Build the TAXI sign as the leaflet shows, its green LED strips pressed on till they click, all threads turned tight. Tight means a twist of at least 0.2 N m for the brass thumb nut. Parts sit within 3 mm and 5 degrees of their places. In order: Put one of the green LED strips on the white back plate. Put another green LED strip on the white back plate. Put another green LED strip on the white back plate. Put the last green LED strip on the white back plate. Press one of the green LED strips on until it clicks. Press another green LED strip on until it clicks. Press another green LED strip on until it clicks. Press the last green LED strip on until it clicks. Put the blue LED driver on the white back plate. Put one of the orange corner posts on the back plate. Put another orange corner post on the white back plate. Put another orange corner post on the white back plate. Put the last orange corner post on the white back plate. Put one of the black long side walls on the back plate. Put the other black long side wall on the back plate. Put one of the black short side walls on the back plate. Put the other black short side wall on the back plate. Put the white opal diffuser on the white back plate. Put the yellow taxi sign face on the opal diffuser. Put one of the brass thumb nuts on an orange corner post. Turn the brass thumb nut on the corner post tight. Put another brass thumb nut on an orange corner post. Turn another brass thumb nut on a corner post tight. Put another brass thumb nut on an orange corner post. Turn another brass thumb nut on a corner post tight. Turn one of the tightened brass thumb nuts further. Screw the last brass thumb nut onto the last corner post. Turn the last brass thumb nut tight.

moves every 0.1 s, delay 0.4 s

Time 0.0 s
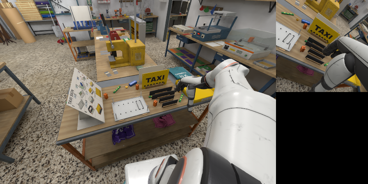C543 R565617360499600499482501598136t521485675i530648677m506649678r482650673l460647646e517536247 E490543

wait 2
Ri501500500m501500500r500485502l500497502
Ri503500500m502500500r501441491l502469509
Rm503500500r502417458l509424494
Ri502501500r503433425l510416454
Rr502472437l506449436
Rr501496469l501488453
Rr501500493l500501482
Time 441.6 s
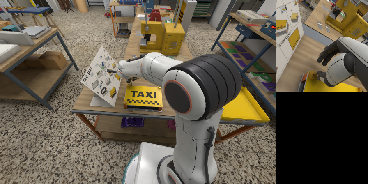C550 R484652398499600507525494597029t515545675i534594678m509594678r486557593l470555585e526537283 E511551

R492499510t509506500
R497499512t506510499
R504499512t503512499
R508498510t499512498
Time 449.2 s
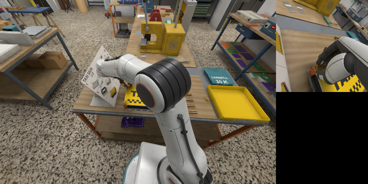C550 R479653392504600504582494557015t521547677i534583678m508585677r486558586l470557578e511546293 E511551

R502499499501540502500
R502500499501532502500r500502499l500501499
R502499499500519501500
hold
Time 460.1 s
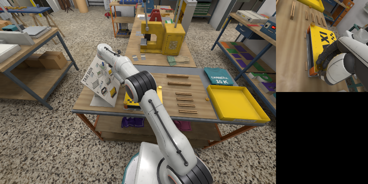C550 R478654392505600503583498444011t514549675i535583678m509580675r485561579l468559572e501575318 E511551

Rt501498500i500502500m500502500
Rt502498500i500503500m500503500
Rt502498500i500504500m500503500
Rt505495500i500508500m500507501r500498505l501498504
Rt508495501i499509501m500509502
Rt506497501i498508501m500506502r501496506l501498508
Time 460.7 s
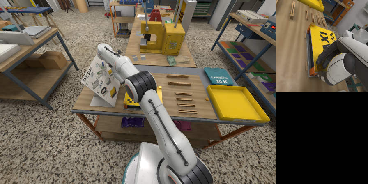C550 R478654392505600503583498444015t512547675i535584677m509582675r485561579l468559572e501575318 E511551

Rt503500501i498505501m500504502r500499508l500499505
Rm500503502l500500504
Rt501501500m500504502r500501505l501500502
Ri500500501r500500503l501500502
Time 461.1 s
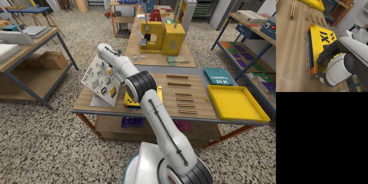C551 R479654392504600503583498444027t517541676i535591677m509589676r486559583l469557575e501575318 E511551

Rt501500500i501498500l501500502
Ri501497500m501504502r500500502l500500502
R501500499500493500500i501497499m501504502r500500501l501499502
R501500499499481499500
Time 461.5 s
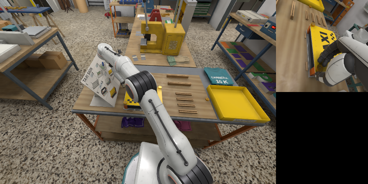C551 R479654392504600503582498443030t521541677i533595678m509590677r486558592l469556582e501575318 E511551

R500500499499470499500i500499500
R500500499499461499500m500504502
R500499499499460498500m500505502
R500499499500465498500
R500500499500476499500t500505500i500494500m500496500
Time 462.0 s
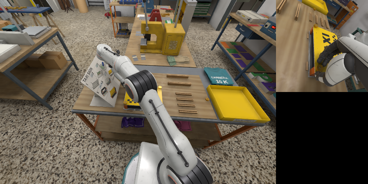C551 R479654392504600503589497455029t521542677i534592678m509591678r486557594l470555585e501572316 E511551

R500499498500490500500m500494500
R500499499501497500500t500505500i500494500
Rt500499500i500494500m500494500
Ri500499500m500494500
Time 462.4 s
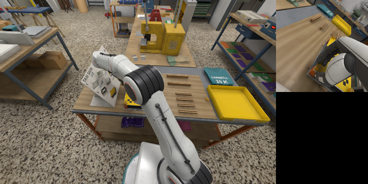C550 R479654392505600502599495510029t521541677i534591678m509593678r486557594l470555585e503558304 E511551

Rm500494500
Rt501507498i499494498m500497498
R500500499500501501500t502520495i498488497m499492496r500500496l500501497
R500500499500506501500t503531490i497483494m499487493l501500496
